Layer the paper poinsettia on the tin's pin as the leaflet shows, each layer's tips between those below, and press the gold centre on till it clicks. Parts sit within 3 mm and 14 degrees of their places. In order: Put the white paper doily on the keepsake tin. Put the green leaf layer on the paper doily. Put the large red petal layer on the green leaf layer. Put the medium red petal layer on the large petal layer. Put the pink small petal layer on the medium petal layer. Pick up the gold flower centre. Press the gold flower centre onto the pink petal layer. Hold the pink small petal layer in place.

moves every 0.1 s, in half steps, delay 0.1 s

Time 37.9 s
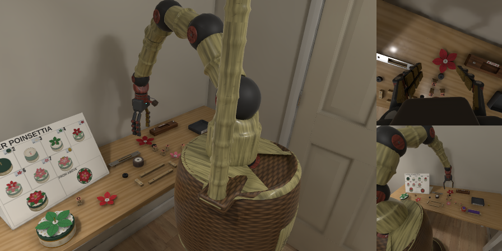C528 R448680573500600498540502591097e486532514

R505528510
R500516502
hold
hold
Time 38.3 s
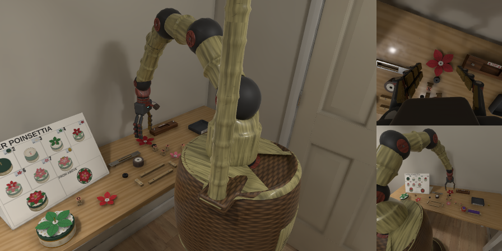C528 R449685575500600499542501591097e486536516

hold
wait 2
R501496494
R499494494
hold
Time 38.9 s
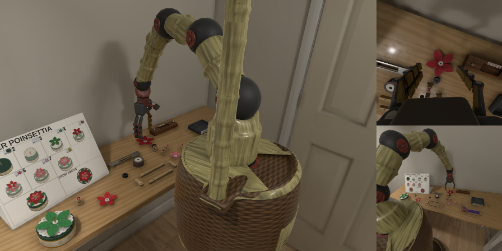C528 R449685575500600499541501591097e486536516

R500496496
hold
hold
R500510498
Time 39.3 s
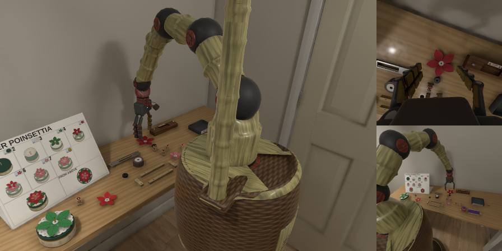C528 R448685575500600499541501591097e486536516

R500526498500502500500
R502534496
R502532498
R500528498
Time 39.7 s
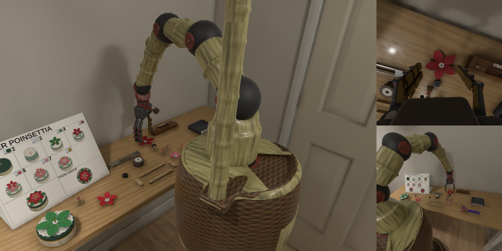C528 R448691575500600499542501591097e485540517

R500526496
R500518498
R502512498
R500504498
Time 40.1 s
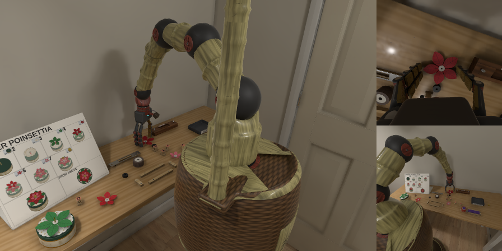C528 R448697575500600499542501591097e484546518

hold
hold
R502496496502500500482
hold
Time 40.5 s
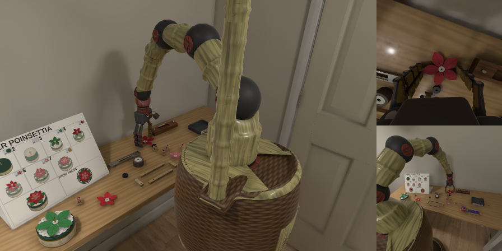C528 R448698575500600499542501591097e484546519

hold
hold
hold
hold
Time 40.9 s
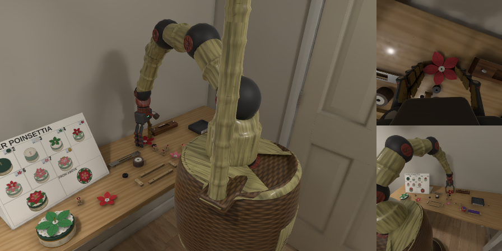C528 R449698575500600500542500591087e484546518

hold
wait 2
R500492498500500500490
R500486498
R500470498
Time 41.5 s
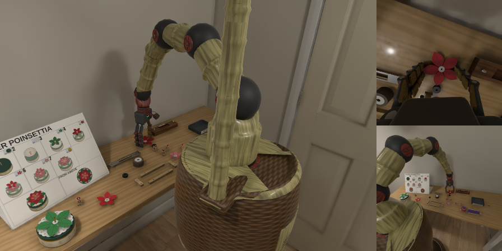C528 R449697575500600500542500591086e484546518

R500456496
R500446496
R502448496
R502466498
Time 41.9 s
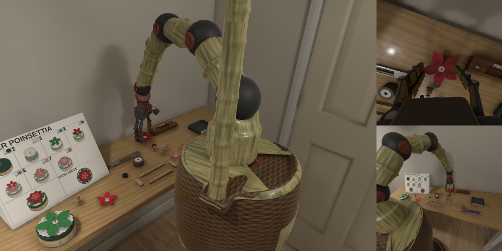C528 R448690575500600500542500591086e485539517

hold
R500498498
hold
R501492494
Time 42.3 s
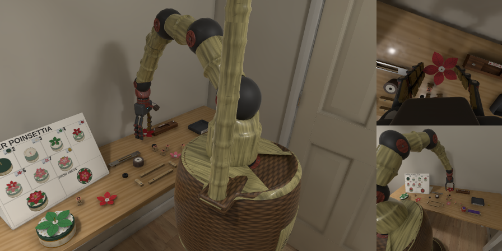C528 R449686575500600500542500591086e486537516

R497478484
R493464469500496500500
R485460444500492500500
R481464418500490500500
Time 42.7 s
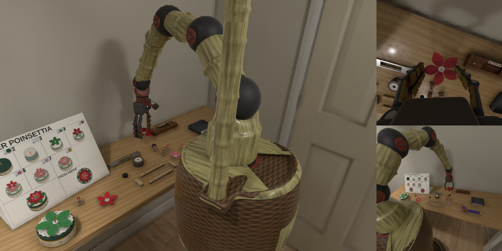C528 R447681571500600500540500592086e485530512

R477468404500486500500
R475472397498484500500
R473476395498484500500
R473480395498482500500
